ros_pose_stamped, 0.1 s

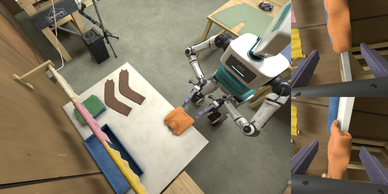R 455 -74 5, 96 27 -5, -5 -1 -100, 95. L 436 66 6, 100 -4 -5, -5 0 -100, 96. Base. Camera 946 165 1152, -20 -37 -91, -84 54 -4
right_pose: {position: {x: 0.4553, y: -0.0740, z: 0.0049}, orientation: {x: -0.576, y: 0.439, z: -0.416, w: 0.550}}
right_gripper: {position: 0.0947}
left_pose: {position: {x: 0.4362, y: 0.0660, z: 0.0060}, orientation: {x: -0.504, y: 0.523, z: -0.496, w: 0.476}}
left_gripper: {position: 0.0959}
base: {forward: 0.0000, left: 0.0000, turn_left: 0.000}

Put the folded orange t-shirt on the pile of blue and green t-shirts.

right_pose: {position: {x: 0.4553, y: -0.0744, z: 0.0051}, orientation: {x: -0.578, y: 0.438, z: -0.416, w: 0.548}}
left_pose: {position: {x: 0.4363, y: 0.0663, z: 0.0061}, orientation: {x: -0.504, y: 0.524, z: -0.497, w: 0.475}}
base: {forward: 0.0002, left: 0.0000, turn_left: 0.000}
